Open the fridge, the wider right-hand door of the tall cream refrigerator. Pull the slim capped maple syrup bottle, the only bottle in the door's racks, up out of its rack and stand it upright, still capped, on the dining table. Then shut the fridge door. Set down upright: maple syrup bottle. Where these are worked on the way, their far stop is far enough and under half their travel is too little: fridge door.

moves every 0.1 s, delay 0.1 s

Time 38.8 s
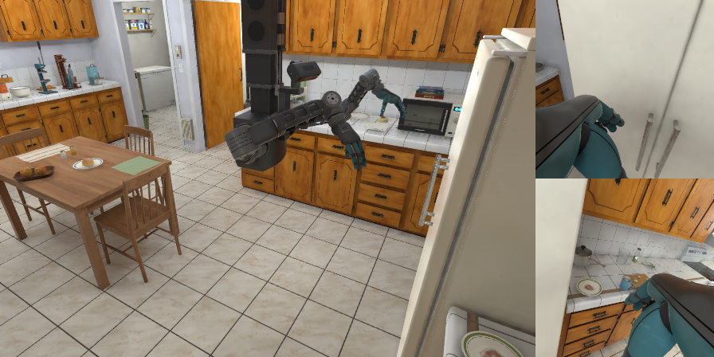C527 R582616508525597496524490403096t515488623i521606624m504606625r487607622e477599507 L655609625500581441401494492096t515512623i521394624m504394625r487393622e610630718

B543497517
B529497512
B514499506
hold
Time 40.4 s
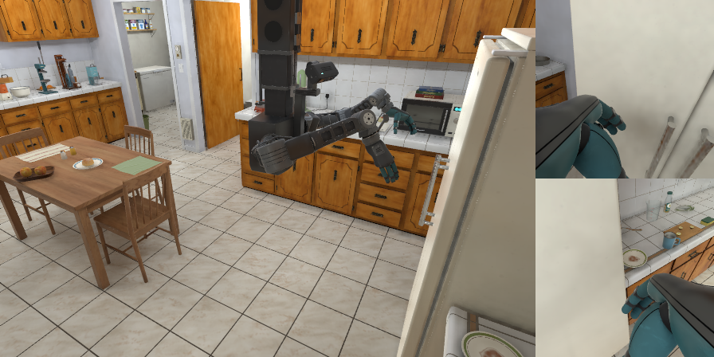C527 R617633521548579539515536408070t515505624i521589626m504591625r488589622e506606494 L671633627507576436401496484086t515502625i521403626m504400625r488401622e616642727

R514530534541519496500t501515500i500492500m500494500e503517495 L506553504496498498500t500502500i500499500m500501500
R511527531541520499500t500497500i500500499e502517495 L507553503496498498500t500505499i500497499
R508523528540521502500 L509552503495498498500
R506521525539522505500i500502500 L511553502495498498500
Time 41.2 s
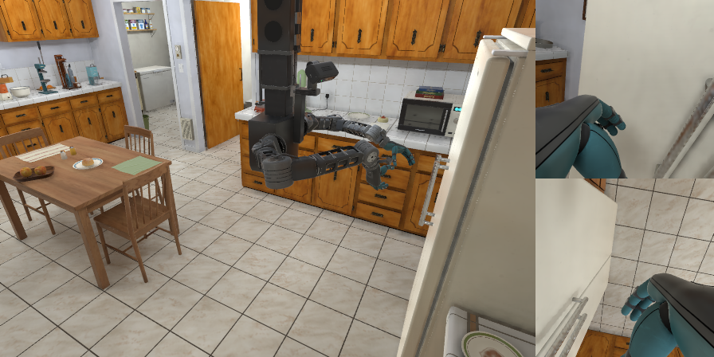C527 R626651545581521554475597500062t515509625i521585625m504585625r488586622e509619490 L679677629516567427402499478089t515505625i521401625m504401625r488401622e604653739

R505515512536523514500e501509499 L507530500498499499500
R506514511535523515500 L504516500498499499500e499504500
R506514509534523516500
R507515507534523517500 L501500501
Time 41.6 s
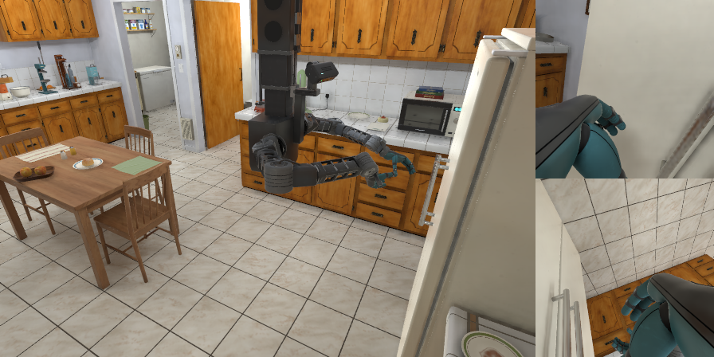C527 R629657549593515532468575557062t515508625i521585625m504585625r488586622e509624490 L681687628517564425403500477089t515505625i521401625m504401625r488401622e603658738

R507515506534523517500
R508515505534523518500 L500500500
R509515504533523518500
R511516502533523518500
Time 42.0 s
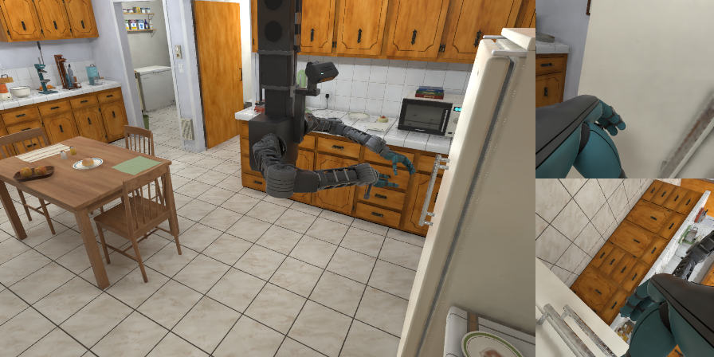C527 R633665550595530510481529594062t515508625i521585625m504585625r488586622e511627489 L681687629518564425403500477089t515505625i521401625m504401625r488401622e603657738

R512517502533524518500
R513517501533524518500
R514517501533524517500
R516518501533525516500
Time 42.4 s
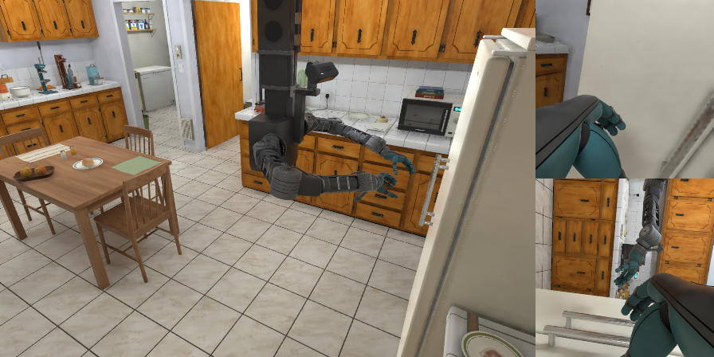C527 R637671551587549499510485598062t515508625i521585625m504585625r488586622e515629490 L681687629518564425403500477089t515505625i521401625m504401625r488401622e603657738

R518518502533525516500
R520518502533526514500
R522517503533527513500
R524517505534527511500
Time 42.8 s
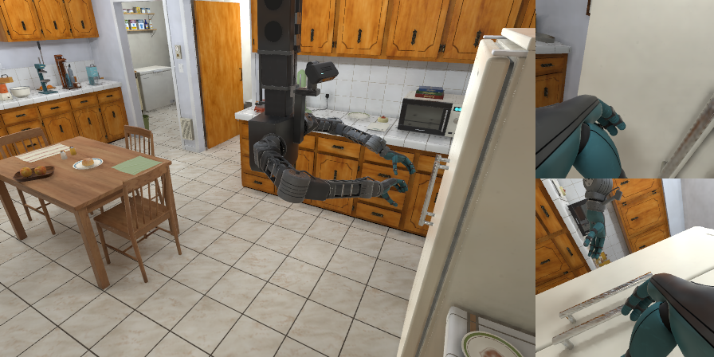C527 R645681551571571499555446564062t515508625i521585625m504585625r488586622e522633492 L681687629518564425403500477089t515505625i521401625m504401625r488401622e603657738

R526514506534527509500
R527513508534528507500
R528510511533529504500e526537519
R527509514533530501500e528538524
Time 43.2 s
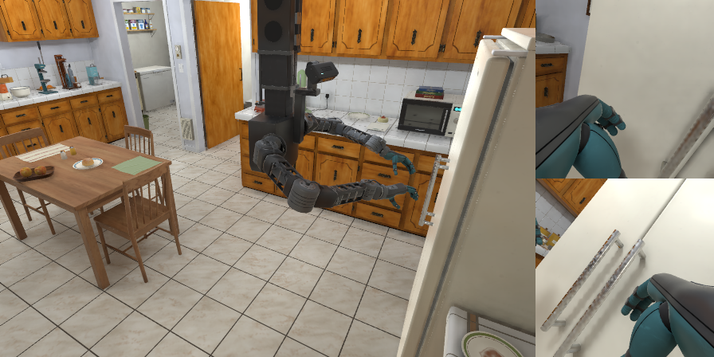C527 R656688554562577510577437505062t515508625i521585625m504585625r488586622e532646496 L681687629518564425403500477089t515505625i521401625m504401625r488401622e603657738

R526506515533530499500e529538529
R523505515533530498500e528538533
R520504515532531497500e527536537
R514505515532532496500e525534541
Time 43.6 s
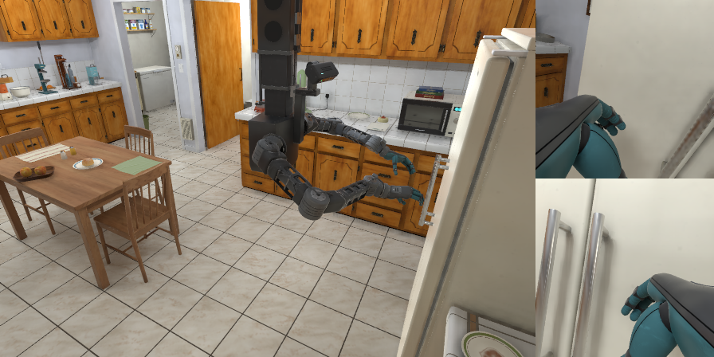C527 R666691561569570518566450444062t515508625i521585625m504585625r488586622e544661508 L681687629518564425403500477089t515505625i521401625m504401625r488401622e603657738

R509507514531532496500e523530543
R503509512528530497500e519526541
R499510511524528498500e515522539
R496511509520525499500e512517534
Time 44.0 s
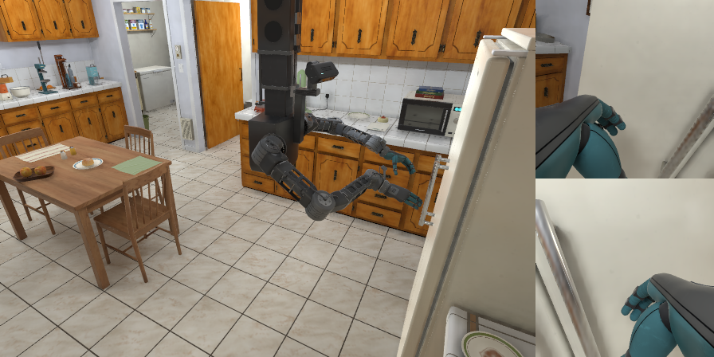C527 R669694566579560513529482406062t515508625i521585625m504585625r488586622e553674525 L681687629518564425403500477089t515505625i521401625m504401625r488401622e603657738

R494510507516520500500
R496506504509512500500
hold
hold
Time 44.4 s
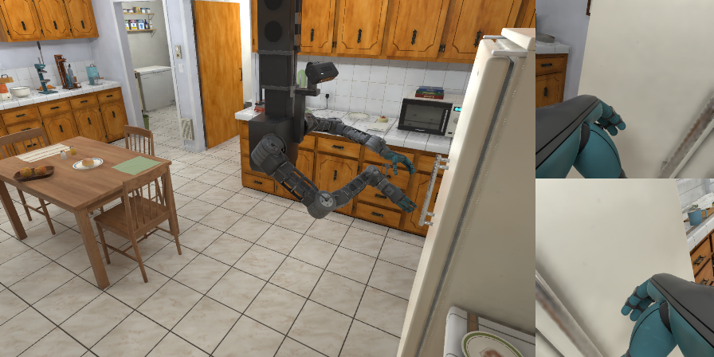C527 R668697569582557505505501400062t515508625i521585625m504585625r488586622e556680536 L681687629518564425403500477089t515505625i521401625m504401625r488401622e603657738

hold
R513503501t500504500i500495500m500495500r500495500
R526507502
R534508504t500504500i500495500m500495500r500495500
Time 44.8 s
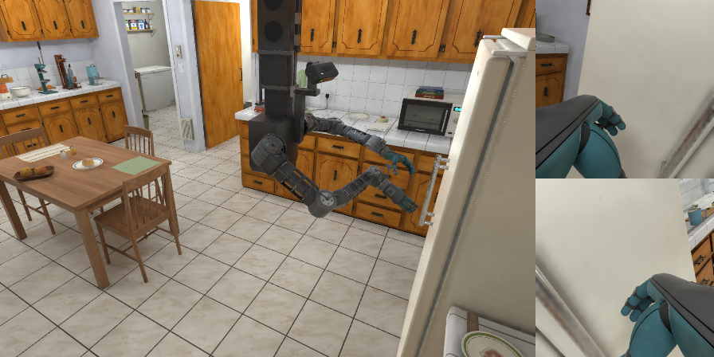C527 R671698569582558505505500400058t515510625i521583626m504583625r488583622e557680537 L681687628518564425403500477089t515505625i521401625m504401625r488401622e603657738

R534508504t500504500i500495500m500495500r500495500
R530508504t500504500i500495500m500495500r500495500e517487524
R526507503t500504500i500495500m500495500r500495500e516483519
R521505502499499500500t500504500i500495500m500495500r500495500e514482514
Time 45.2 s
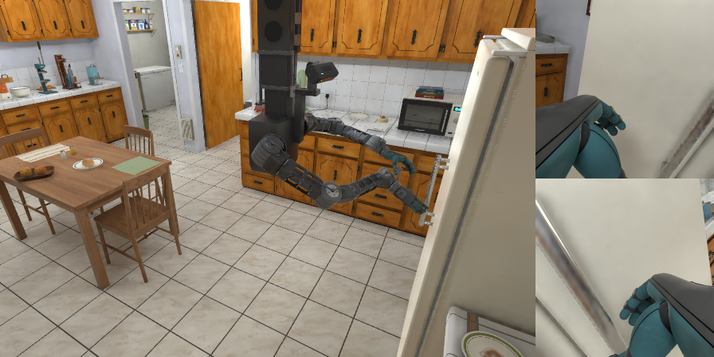C527 R685702570582557504505500400047t515515625i521576626m504576625r488577622e564676548 L681687629518564425403500477089t515505625i521401625m504401625r488401622e603657738

R516504501t500504500i500495500m500495500r500495500e511484511
R509502500500500500500t500505500i500495500m500495500r500495500e506490506
R503500500t500505500i500494500m500495500r500495500
Rt500505500i500494500m500495500r500495500
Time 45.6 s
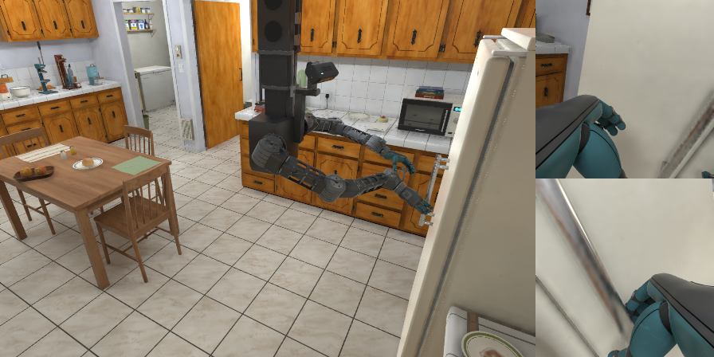C527 R690703570582557504506499400035t515520625i521570626m504570625r488571622e569669553 L681687629518564425403500477089t515505625i521401625m504401625r488401622e603657738

Rt500505500i500494500m500495500r500495500
Rt500506500i500494500m500495500r500495500
Rt500506500i500494500m500495500r500495500
Rt500506500i500494500m500495500r500495500
